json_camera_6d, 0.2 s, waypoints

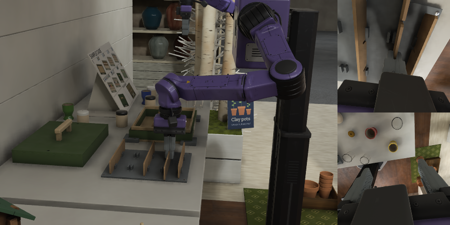R 81 -387 2099, -2 96 28, 10 -28 96, 94. L 3 129 1362, -2 96 28, 99 5 -10, 3. Base. Camera 533, 2 -96 -28
{"right": {"position": [0.081, -0.387, 2.099], "rotation": [-0.995, -0.042, 0.088, 0.096, -0.277, 0.956], "gripper": 0.094}, "left": {"position": [0.003, 0.129, 1.362], "rotation": [0.112, -0.272, 0.956, 0.994, 0.045, -0.103], "gripper": 0.003}, "base": [0.000, 0.000, 0.000]}

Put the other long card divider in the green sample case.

{"right": {"position": [0.081, -0.387, 2.099], "rotation": [-0.995, -0.038, 0.092, 0.099, -0.267, 0.959], "gripper": 0.094}, "left": {"position": [0.003, 0.113, 1.357], "rotation": [0.116, -0.273, 0.955, 0.993, 0.049, -0.107], "gripper": 0.000}, "base": [0.001, 0.000, 0.000]}
